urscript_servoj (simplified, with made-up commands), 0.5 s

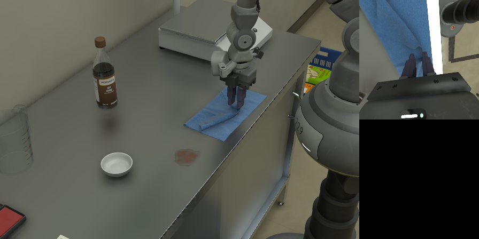R joints 43 41 4 135 -37 4 -44, 284 -209 50, 0 0 -100, -66 75 -1, 20. Torso joints 270. Camera 733 973 925, -18 -78 -60, -97 23 -1
servoj([0.7556, 0.7180, 0.0730, 2.3571, -0.6537, 0.0783, -0.7687])
rq_move(201)
set_torso([0.270])

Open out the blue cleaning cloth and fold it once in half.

servoj([0.7745, 0.7116, 0.0872, 2.2318, -0.2954, 0.2056, -0.4029])
